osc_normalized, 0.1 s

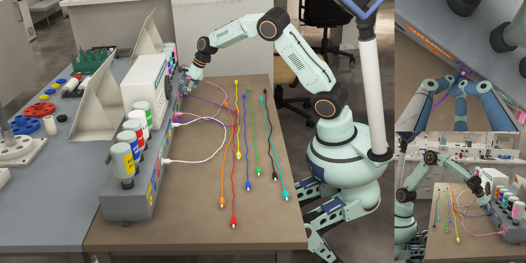R 480 -442 60, 46 -19 -87, -22 -97 9, 1, tips 0 -11 148, -10 -7 127, 1 1 143. Base. Camera 819 1266 767, -19 -86 -47, -96 26 -9

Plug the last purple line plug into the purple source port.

[0.000, 0.000, 0.000, 0.000, 0.000, 0.000, 0.81, 0.000, 0.000, 0.000, 0.000, 0.000, 0.000, 0.006, 0.000, -0.006, 0.000, 0.000, 0.000]
